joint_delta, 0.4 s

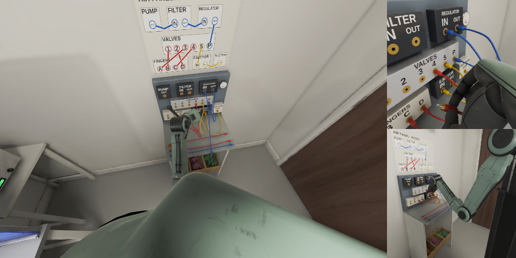R joints 63 16 111 -18 -78 68, 342 -586 994, 49 -35 -80, -54 -84 4, 0, tips 22 42 128, 25 66 130, 8 54 76, -13 52 68. Torso joints 652. Base. Head -65 52. Camera 61 -68 1625, 26 -56 -79, -91 -42 0

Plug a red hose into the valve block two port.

R423626282326431729501t504514493i503487492m500500500r500500500 B500500500 E501500
